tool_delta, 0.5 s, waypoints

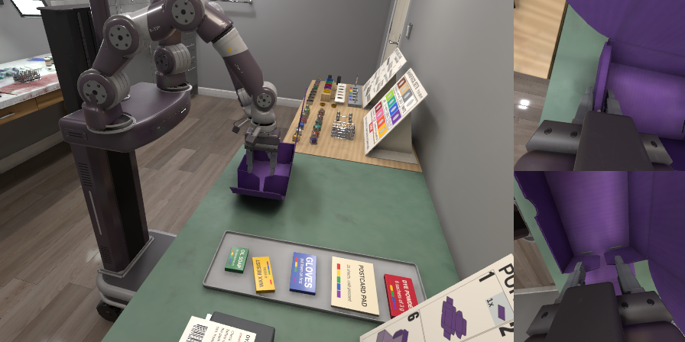R 36 489 837, 1 100 0, 98 -1 -19, 57. L 82 539 1044, 42 90 -10, -18 -2 -98, 24. Base. Camera 574, 2 51 86, 100 -5 0

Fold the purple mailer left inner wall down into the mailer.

R500499506500500500501 L493497516502503500494 B500500500
